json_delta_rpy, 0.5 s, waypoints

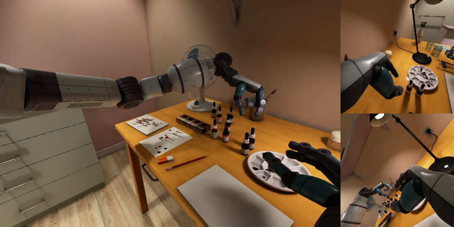R 659 -161 167, 35 94 0, 94 -35 0, 45, tips 21 25 153, 34 91 155, 9 91 154. L 898 56 132, -41 -36 -84, -65 76 -1, 18, tips 21 -31 153, 23 -85 155, 8 -54 93. Base. Camera 306 -256 410, 50 77 -40, 82 -57 -7

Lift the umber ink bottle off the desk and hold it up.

{"right": {"position": {"x": -0.1, "y": 0.1, "z": 0.0}, "thumb": {"thumb_x": 0.1, "thumb_y": -0.4, "thumb_z": 0.1}, "index": {"index_x": 0.1, "index_y": -0.4, "index_z": 0.1}, "middle": {"middle_x": 0.0, "middle_y": 0.2, "middle_z": 0.0}}, "left": {"position": {"x": -13.6, "y": -14.0, "z": -16.6}, "rotation": {"roll": 0.0, "pitch": -0.1, "yaw": 0.2}, "thumb": {"thumb_x": 0.2, "thumb_y": -0.2, "thumb_z": 0.1}, "index": {"index_x": 0.0, "index_y": -0.3, "index_z": -0.6}, "middle": {"middle_x": -0.3, "middle_y": -0.1, "middle_z": -0.1}}, "base": {"forward": 0.1, "left": -0.1, "turn_left": 0.0}}
